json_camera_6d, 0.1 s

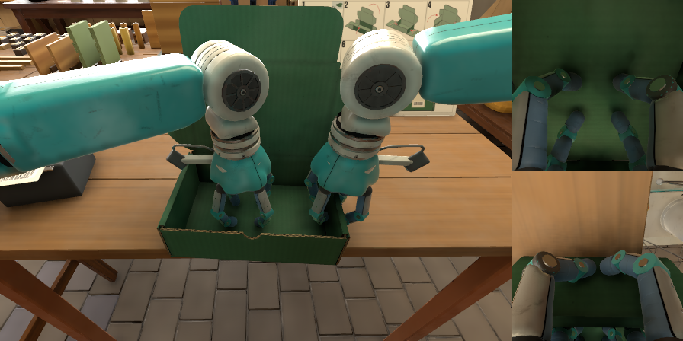R 115 63 389, -2 74 67, -74 44 -51, 12, tips 0 -12 118, 13 0 118, 0 14 118, -13 0 118. L -15 63 406, 7 74 66, -66 -47 59, 43, tips 0 28 123, 29 0 123, 0 -29 123, -29 0 123. Base. Head 0 42. Camera 334, 0 -75 -67
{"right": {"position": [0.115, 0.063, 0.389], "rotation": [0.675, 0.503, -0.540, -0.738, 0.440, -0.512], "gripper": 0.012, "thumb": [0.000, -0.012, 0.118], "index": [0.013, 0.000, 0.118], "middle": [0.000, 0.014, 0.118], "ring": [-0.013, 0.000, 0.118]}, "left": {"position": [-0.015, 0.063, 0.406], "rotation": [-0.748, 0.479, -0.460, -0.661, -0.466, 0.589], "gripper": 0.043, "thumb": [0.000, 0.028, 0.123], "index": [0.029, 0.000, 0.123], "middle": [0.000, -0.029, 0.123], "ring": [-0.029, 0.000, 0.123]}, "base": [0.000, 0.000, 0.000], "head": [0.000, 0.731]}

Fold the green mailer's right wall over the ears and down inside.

{"right": {"position": [0.116, 0.062, 0.390], "rotation": [0.669, 0.498, -0.552, -0.744, 0.445, -0.499], "gripper": 0.014, "thumb": [0.000, -0.021, 0.120], "index": [0.017, 0.000, 0.119], "middle": [0.000, 0.018, 0.119], "ring": [-0.017, 0.000, 0.119]}, "left": {"position": [-0.017, 0.074, 0.414], "rotation": [-0.747, 0.480, -0.460, -0.660, -0.452, 0.600], "gripper": 0.049, "thumb": [0.000, 0.034, 0.125], "index": [0.040, 0.000, 0.127], "middle": [0.000, -0.029, 0.124], "ring": [-0.029, 0.000, 0.123]}, "base": [0.000, 0.000, 0.000], "head": [-0.001, 0.731]}
